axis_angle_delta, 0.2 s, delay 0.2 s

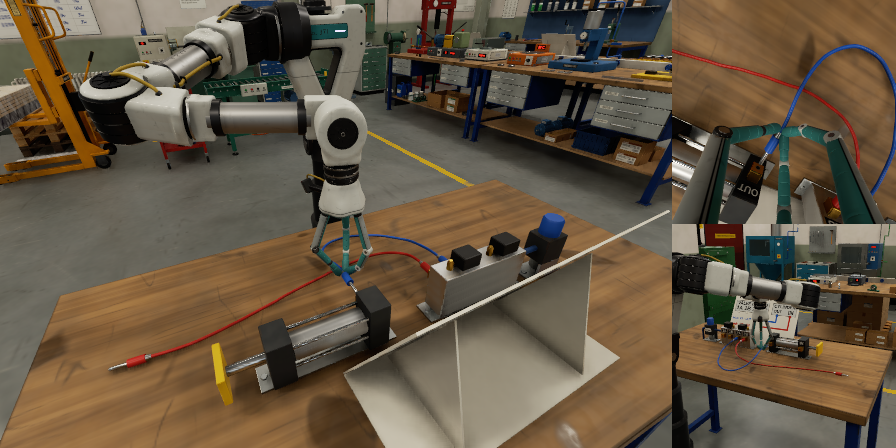R 482 -133 64, 0 0 -100, -5 100 0, 1, tips 0 -12 198, 0 2 198, -6 4 196. Base. Camera 962 -310 496, -80 27 -53, 35 94 -4

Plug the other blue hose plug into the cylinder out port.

position: 0.4 0.0 -0.2; rotation: 0.11 -0.05 0.99 1.2; gripper: 4.5; thumb: 0.0 3.0 -1.3; index: -3.5 -2.2 -2.3; middle: 3.0 -1.8 -1.7
base: 0.0 0.0 0.0
